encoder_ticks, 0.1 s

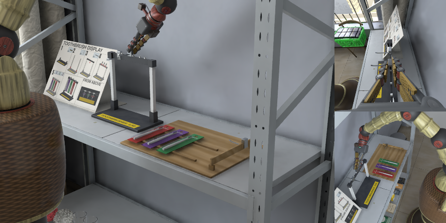R joints -5 33 15 83 -129 -67 -126, 646 251 310, -15 70 -70, 98 21 0, 12. Torso joints 255. Base. Camera -355 -1475 707, 53 78 -32, 82 -57 -2
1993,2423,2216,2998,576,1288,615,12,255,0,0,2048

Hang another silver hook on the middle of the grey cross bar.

1993,2428,2221,2998,580,1295,606,0,255,0,0,2048
